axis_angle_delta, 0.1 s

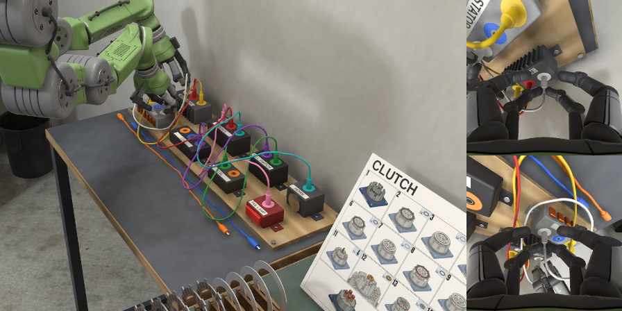R 529 230 71, 34 26 -90, -60 80 0, 36, tips 18 -26 131, 18 26 130, -18 9 143, -18 -8 143. L 629 301 87, 35 -25 -90, 60 80 1, 36, tips 18 26 131, 18 -26 130, -18 -9 143, -18 9 143. Base. Camera -161 -1246 904, 45 72 -52, 85 -53 1

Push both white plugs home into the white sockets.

right position: 0.0 -0.1 -0.2; rotation: -0.64 0.76 0.02 1.3; gripper: 3.6; thumb: 0.0 0.1 -0.1; index: 0.0 0.0 0.1; middle: 0.0 -1.7 -0.7; ring: 0.0 1.7 -0.8
left position: 0.0 0.0 -0.2; rotation: 0.18 0.98 -0.12 1.3; gripper: 3.7; thumb: 0.0 0.0 0.0; index: 0.0 0.0 0.0; middle: 0.0 1.7 -0.7; ring: 0.0 -1.7 -0.7
base: 0.0 0.0 0.0
